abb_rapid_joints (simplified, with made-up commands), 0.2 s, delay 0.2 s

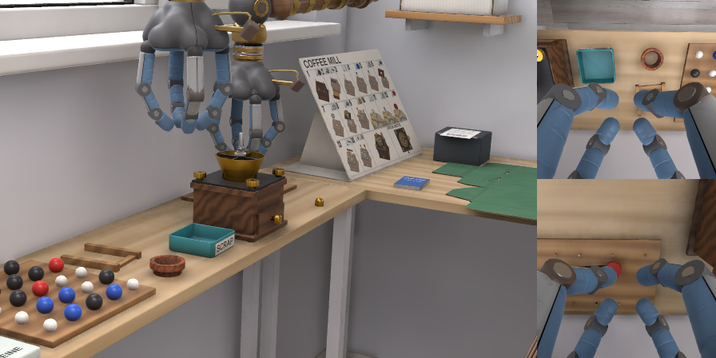R joints 40 50 -101 90 49 -81 19, 619 -105 106, 0 0 -100, 79 61 0, 39, tips 0 -29 179, 29 0 179, 0 29 179, -29 0 179. L joints 56 84 -120 111 71 -65 10, 575 281 229, 0 0 -100, -62 79 0, 31, tips 0 25 178, 25 0 178, 0 -25 179, -25 0 179. Torso joints 544. Camera 7 1529 461, 32 -92 -23, -94 -33 4
T_ROB_R: MoveAbsJ [40.0,50.1,-100.8,89.7,49.5,-81.3,18.8], v10, fine, tool0;
T_ROB_R: g_MoveTo 38.7;
T_ROB_R: Set_thumb [0.0,-29.1,178.7];
T_ROB_R: Set_index [29.2,-0.3,178.7];
T_ROB_R: Set_middle [0.4,29.2,178.5];
T_ROB_R: Set_ring [-29.3,0.0,179.1];
T_ROB_L: MoveAbsJ [55.7,83.6,-120.1,111.4,71.3,-64.8,9.8], v10, fine, tool0;
T_ROB_L: g_MoveTo 30.6;
T_ROB_L: Set_thumb [0.0,25.1,178.4];
T_ROB_L: Set_index [25.5,-0.2,178.4];
T_ROB_L: Set_middle [0.3,-25.0,178.8];
T_ROB_L: Set_ring [-25.3,-0.1,178.6];
Set_torso [543.6];

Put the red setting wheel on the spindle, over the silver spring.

T_ROB_R: MoveAbsJ [41.4,48.9,-101.8,85.7,48.5,-78.0,15.4], v80, fine, tool0;
T_ROB_R: g_MoveTo 38.9;
T_ROB_R: Set_thumb [0.0,-29.4,178.7];
T_ROB_R: Set_index [29.4,-0.3,178.7];
T_ROB_R: Set_middle [0.4,29.3,178.5];
T_ROB_R: Set_ring [-29.4,0.0,179.1];
T_ROB_L: g_MoveTo 30.9;
T_ROB_L: Set_index [25.9,-0.2,178.4];
T_ROB_L: Set_middle [0.4,-25.3,178.7];
T_ROB_L: Set_ring [-25.1,0.0,178.4];
